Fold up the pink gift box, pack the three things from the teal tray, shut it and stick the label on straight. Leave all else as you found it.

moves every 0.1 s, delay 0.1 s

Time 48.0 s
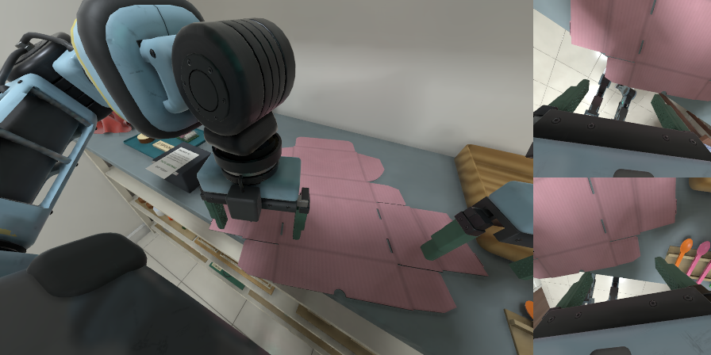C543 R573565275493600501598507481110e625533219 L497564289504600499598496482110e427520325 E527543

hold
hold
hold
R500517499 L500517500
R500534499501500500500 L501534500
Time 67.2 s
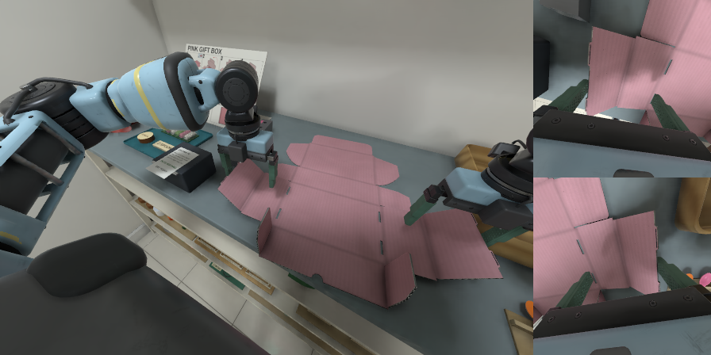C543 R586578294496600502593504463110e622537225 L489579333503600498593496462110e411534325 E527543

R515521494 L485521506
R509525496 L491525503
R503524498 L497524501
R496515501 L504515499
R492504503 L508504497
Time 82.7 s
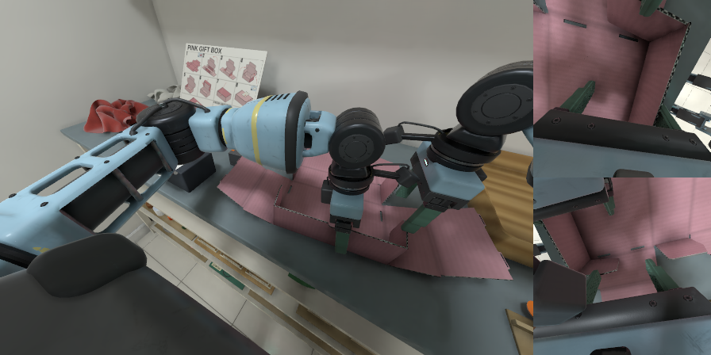C543 R569573303499600500539501592080e611534241 L542589302517598488460496408091e458543326 E527543

R505493513 L500513500497501501500
R511484527500500500507 L500511500493502503500
R517484541 L500510500491502504500
R519493548500500499504 L500510500490502505500
R517502544
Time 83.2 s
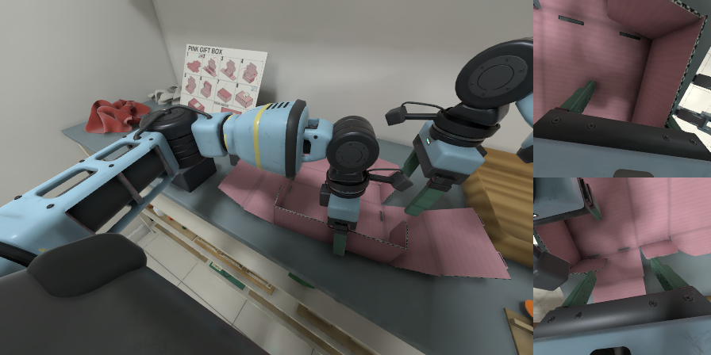C543 R573567314499600500539501592096e606532247 L542591303517598486459494409091e458545327 E527543

R515510536
R510522524e485505512 L500512500
R505532513
R503537506
R502537502
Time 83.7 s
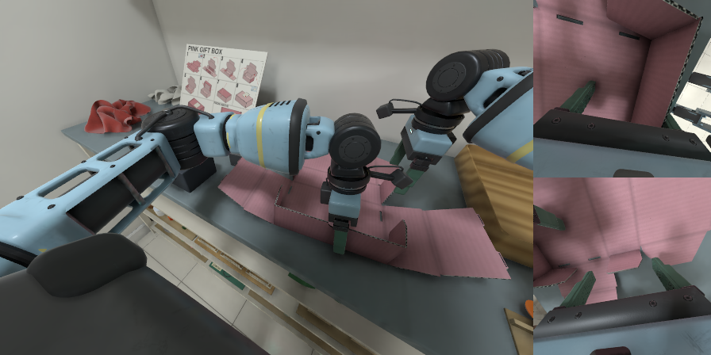C543 R579574329500600500539500592100e595534256 L542590303515597483459490409090e459545327 E527543

R501524501
R501510501
hold
hold
hold
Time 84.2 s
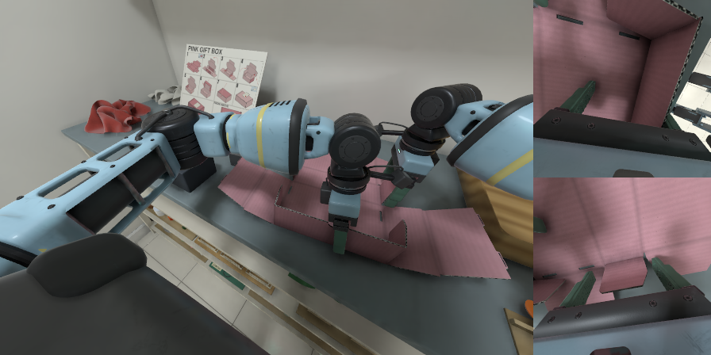C543 R579585330500600500539500592100e596539255 L542590303515597483459490409090e459545327 E527543

hold
hold
R501502502
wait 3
R499501499
R497500495
R497493492
R497486491500500500497
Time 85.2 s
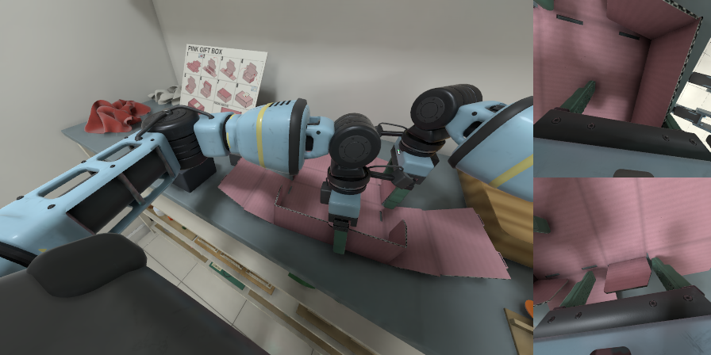C543 R578584328500600500539500592100e597539255 L542590303515597483459490409090e459545327 E527543

R496482489
R494482486499500501500
R493483482499500501497e510488491
R491486479498500501490
R491491477
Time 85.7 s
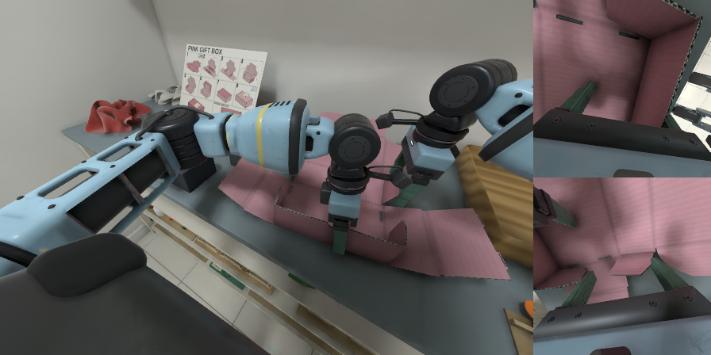C543 R575574321500600503539497592090e602535250 L542591303515597483459490409090e459545326 E527543

R491496477498500501493
R491500477
R490504477497500501497
R490508476
R491511478498499501500
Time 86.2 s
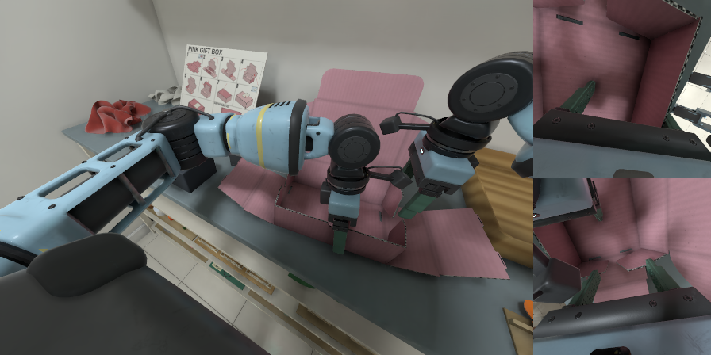C543 R570571309501600502540498592081e608534244 L542591303515597483459490409090e459545327 E527543

R495511486
R498510496498500501493
hold
R501507501 L500511499
L499505496
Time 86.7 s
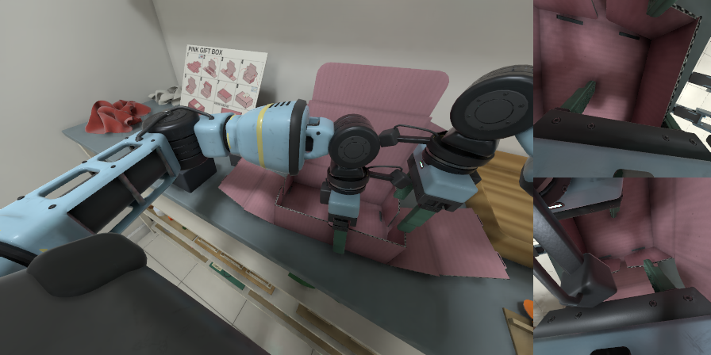C543 R568573303500600501539499592074e611535242 L542591303515597482459490409090e459545327 E527543

L497494493
L497474493
L499454498e503476499
Re500500500 L499447502e503470498
L495452504499498501488e499473498
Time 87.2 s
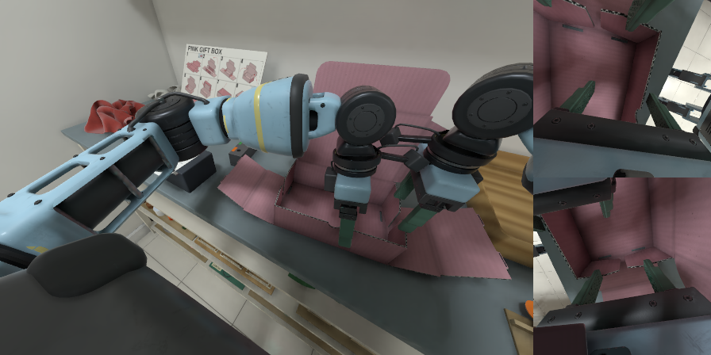C543 R568573303500600501539499592073e611535241 L541577301514597480459487410091e459539326 E527543

L484467511499489501500
L471483520500479501476
L462494526500473502500
L457500528500470502486
L455503529501470502500e448497501
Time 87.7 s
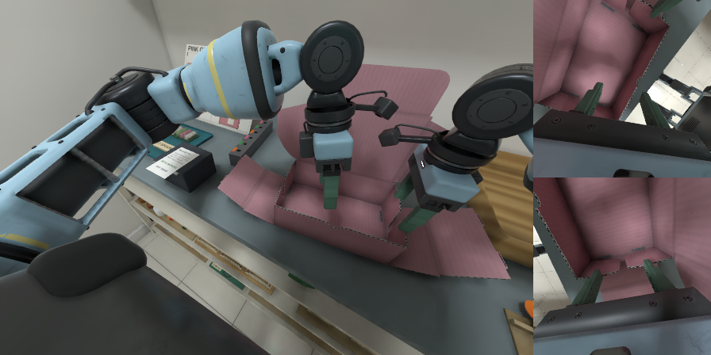C543 R568573303500600501539499592074e611534241 L527564310518597484491486401059e447532328 E527543

L455503530501470503487e449497498
L455503530500470503500e452499495
L455503529500470503487e454502493
L455503529501470502500e457501490
L455503529501470502487e458502488
